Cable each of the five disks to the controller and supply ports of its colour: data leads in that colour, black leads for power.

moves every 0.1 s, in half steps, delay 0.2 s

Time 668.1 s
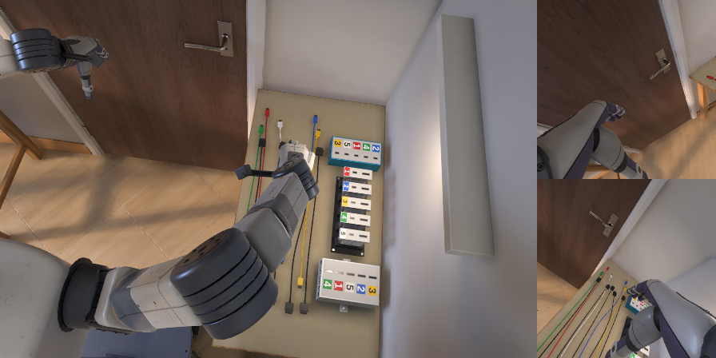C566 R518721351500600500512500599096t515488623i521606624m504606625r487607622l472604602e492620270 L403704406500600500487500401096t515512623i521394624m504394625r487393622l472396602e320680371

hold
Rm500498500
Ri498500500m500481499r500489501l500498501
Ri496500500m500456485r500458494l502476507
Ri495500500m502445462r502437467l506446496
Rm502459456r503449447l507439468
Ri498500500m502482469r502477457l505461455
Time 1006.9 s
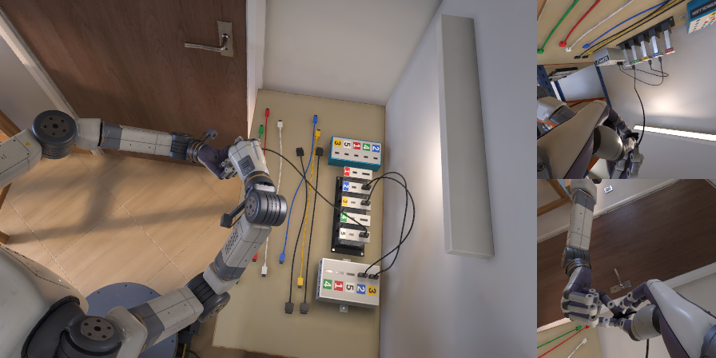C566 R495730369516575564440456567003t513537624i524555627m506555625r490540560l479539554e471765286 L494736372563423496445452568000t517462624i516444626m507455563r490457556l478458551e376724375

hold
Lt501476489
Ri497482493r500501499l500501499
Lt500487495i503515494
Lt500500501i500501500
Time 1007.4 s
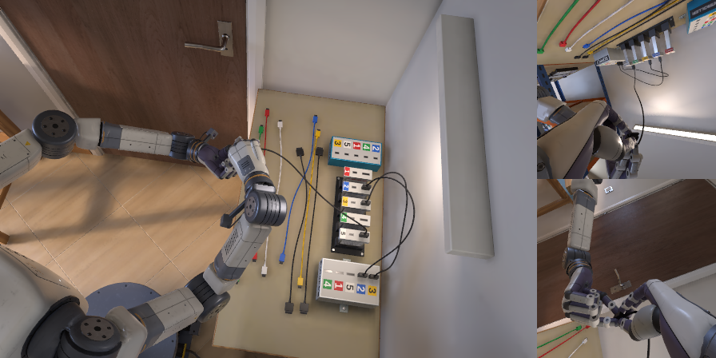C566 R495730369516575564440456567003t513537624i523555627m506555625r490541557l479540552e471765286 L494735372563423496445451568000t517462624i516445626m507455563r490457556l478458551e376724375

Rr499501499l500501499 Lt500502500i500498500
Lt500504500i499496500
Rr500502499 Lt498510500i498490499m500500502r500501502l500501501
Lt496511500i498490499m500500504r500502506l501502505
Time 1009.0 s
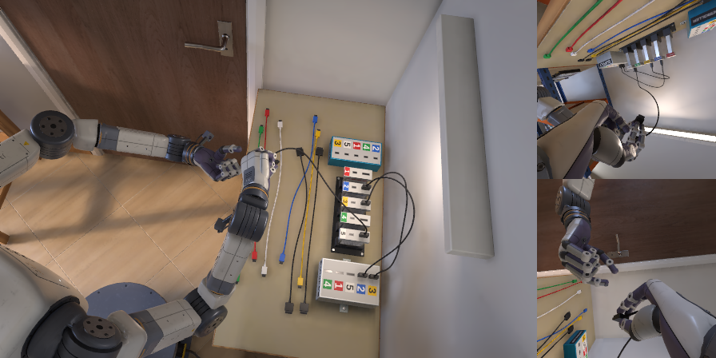C566 R513733361564561547460474588003t512537624i525553626m508557625r490543556l478542551e468771275 L490740372563423496445451568011t515471624i515435625m506456574r490460566l479461559e373727376

R579542465488550479500e471516496 L483520500
R581544454480550493500 L484520502
R580542441477546507500 L486518501
R575540434473542519500 L485520499
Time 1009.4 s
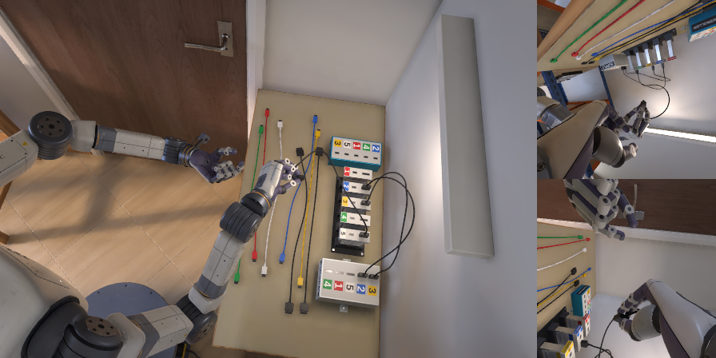C566 R529741353584552517489486598003t512537624i523553626m505557625r490543556l478542551e463774274 L487744372563423496445452568011t515471624i515435625m506456574r490460566l479461559e370729376

R571536429472540528500 L485520499
R566534427471536535500e539468530 L483520500
R560532427472532539500 L484518502
R556530429473530541500 L486518501
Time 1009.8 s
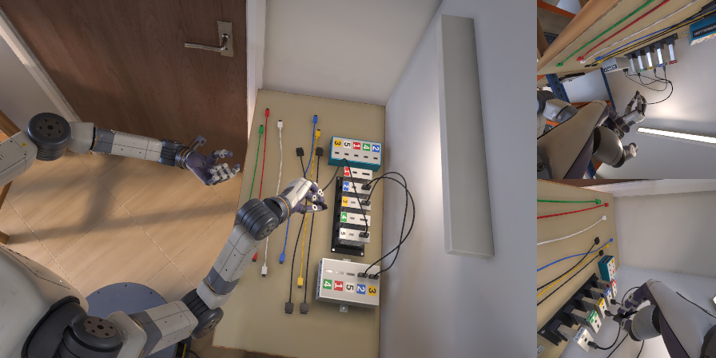C566 R543749338573566484517505598003t512537624i523553626m505556625r490543556l478542551e469770278 L483748372563423496445451568011t515471624i515435625m506456574r490460566l479461559e368731377

R549524434477526539500 L487516501
R542520443480520536500 L489514500
R532516455486516529500 L490512502
R520512469490510519500 L492508501e501498502
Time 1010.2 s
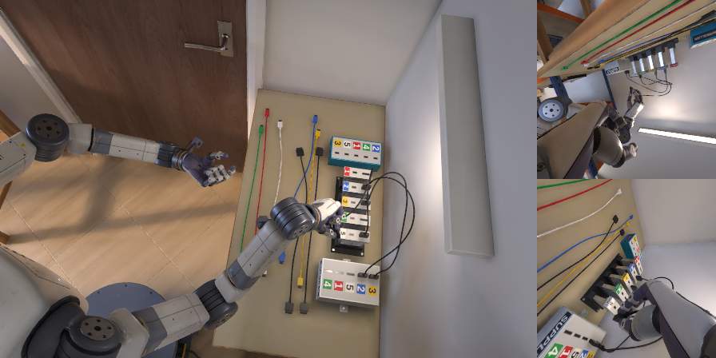C566 R553755323548578460530528591003t512537624i523553626m505556625r490543556l478542551e478761281 L481752372563423496445451568011t515471624i515435625m506456574r490460566l479461559e366733377

R511506483494506511500 L496506501
R505502492
hold
hold
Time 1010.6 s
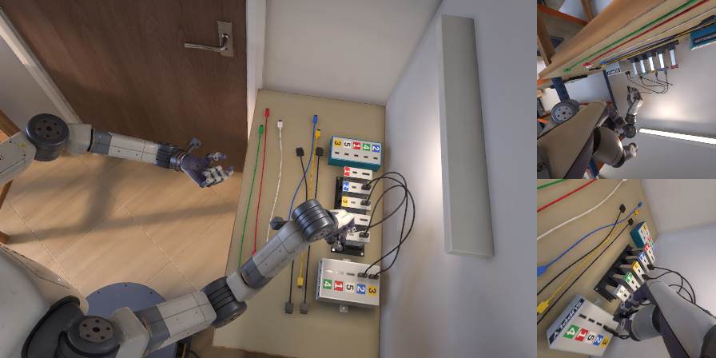C566 R555756319538580454531535588003t512537624i523553626m505556625r490543556l478542551e482758282 L480753372563423496445451568011t515471624i515435625m506456574r490460566l479461559e367733377

hold
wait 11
R509506490509500507500 Li501500500
R518514480520500514500
R530522467533502519500 Li500500501
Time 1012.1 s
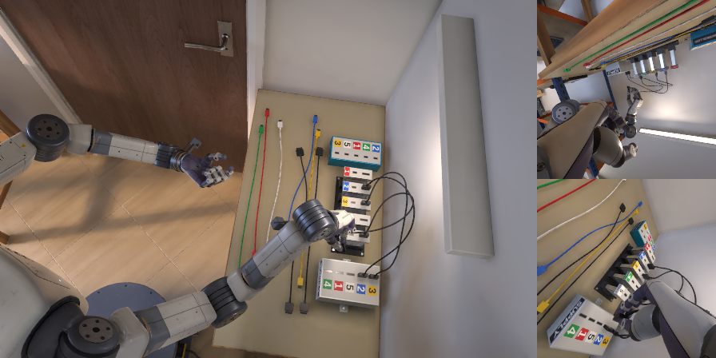C566 R555757319538580455531535588003t512537624i523553626m505556625r490543556l478542551e482758281 L480753372563423496445451568011t515471624i515435625m506456574r490460566l479461559e367733377

R536530460542502525500 Li499500500
R542538454548500529500
R544544453548500529500
R539546457542502526500
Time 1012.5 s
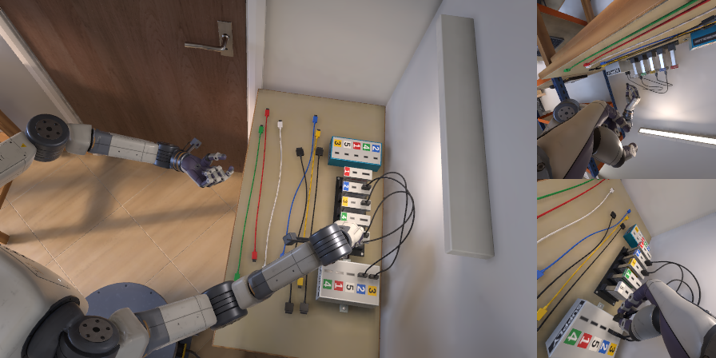C566 R561762313525594476528517594003t512537624i523553626m505556625r490543556l478542551e484758278 L480753372563423496445451568011t515471624i515435625m506456574r490460566l479461559e367733377

R530546467534502521500e513492489
R519542478523500515500
R510534487514500508500
R504520494
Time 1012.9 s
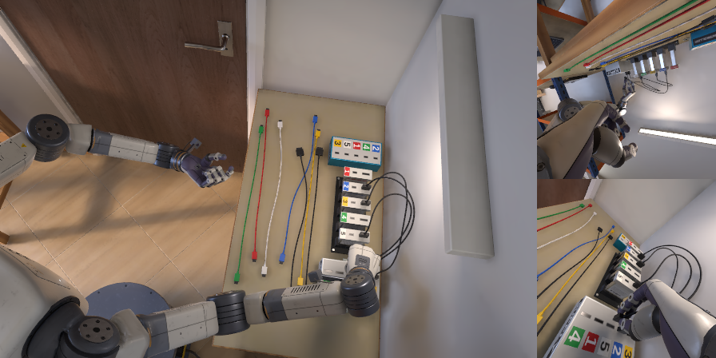C566 R567772306508600503528495596003t512537624i523553626m505556625r490543556l478542551e486757275 L480753372563423496445451568011t515471624i515435625m506456574r490460566l479461559e367733377

hold
hold
hold
hold
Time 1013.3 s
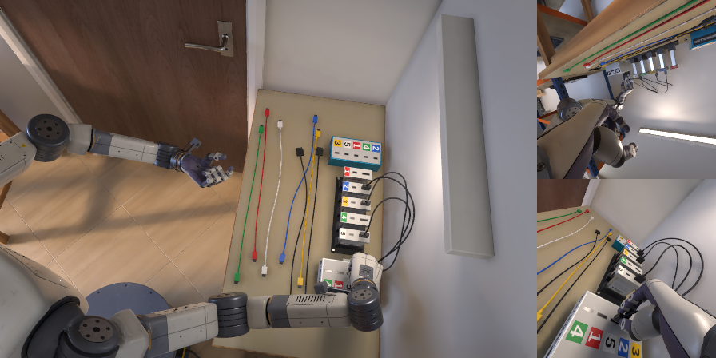C566 R568775305506600507528492596003t512537624i523553626m505556625r490543556l478542551e486757274 L480753372563423496445451568011t515471624i515435625m506456574r490460566l479461559e367733377

Re499498509
Re499494520
hold
hold
hold
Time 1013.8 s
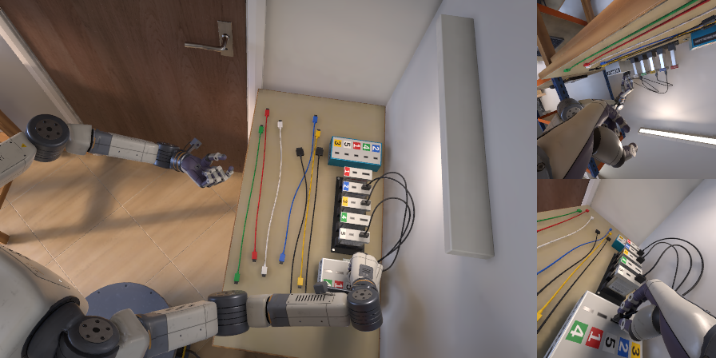C566 R568775305506600507528492596003t512537624i523553626m505556625r490543556l478542551e486757277 L480753372563423496445451568011t515471624i515435625m506456574r490460566l479461559e367733377

hold
R499500498503500497500
R497502499505500496500
hold
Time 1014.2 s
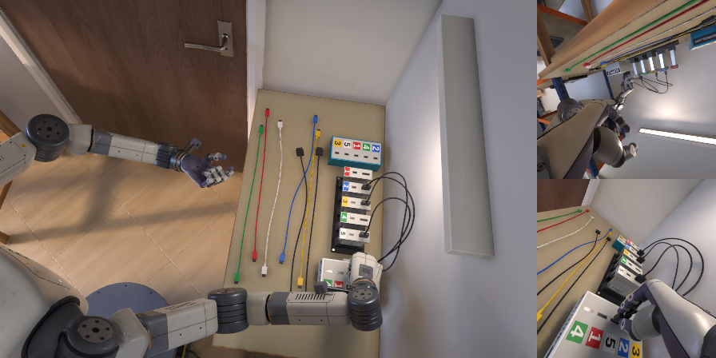C566 R568775305507599507528491596003t512537624i523553626m505556625r490543556l478542551e486757277 L480753372563423496445451568011t515471624i515435625m506456574r490460566l479461559e367733377

R498504501
hold
R500506500
R500508500
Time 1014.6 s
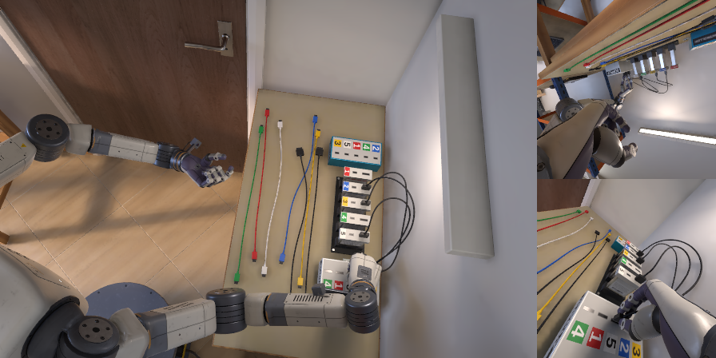C566 R568776305508599509528489595003t512537624i523553626m505556625r490543556l478542551e485758277 L480753372563423496445451568011t515471624i515435625m506456574r490460566l479461559e367733377

R500510500
R500512500
R500514500 L500500500
R500512500500500500500
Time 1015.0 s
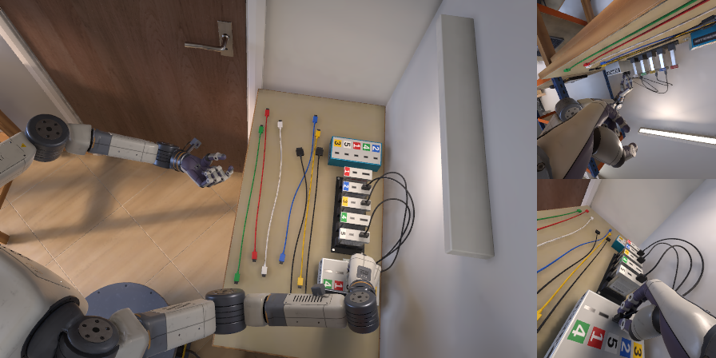C566 R568777305508599509528489595003t512537624i523553626m505557625r490543556l478542551e485758277 L480753372563423496445452568011t515471624i515435625m506456574r490460566l479461559e367733377

hold
hold
hold
hold
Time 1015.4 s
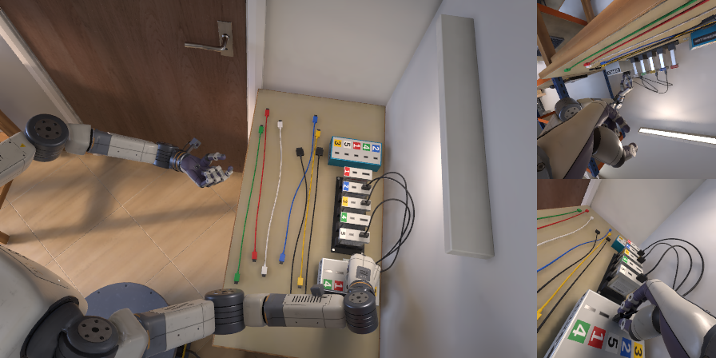C566 R568777305509599509528488595003t512537624i523553626m505557625r490543556l478542551e484758276 L480753372563423496445452568011t515471624i515435625m506456574r490460566l479461559e366733377

R502512499t508537480i495478489m500482490
Rt509539478i494477488m499481489
R502514499t509540478
R501516497m500480489
R499526498
